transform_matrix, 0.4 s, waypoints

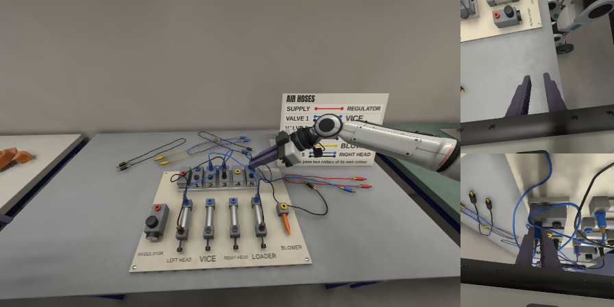R 537 -94 96, 16 69 -71, -97 23 0, 13. L 272 463 199, -2 -34 -94, -100 0 1, 27. Base. Head -1 44. Camera 152 -1 512, 72 -1 -69, -1 -100 0
right matrix: -0.167 -0.972 0.163 0.537 -0.687 0.233 0.688 -0.094 -0.707 0.003 -0.707 0.096; gripper: 0.013
left matrix: 0.001 -1.000 -0.015 0.272 -0.939 0.004 -0.343 0.463 0.343 0.015 -0.939 0.199; gripper: 0.027
base: 0.000 0.000 0.000
head: -0.015 0.763

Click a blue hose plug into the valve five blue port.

right matrix: -0.167 -0.972 0.163 0.537 -0.693 0.233 0.682 -0.093 -0.701 0.001 -0.713 0.082; gripper: 0.000
left matrix: 0.001 -1.000 -0.016 0.273 -0.939 0.004 -0.343 0.463 0.343 0.015 -0.939 0.198
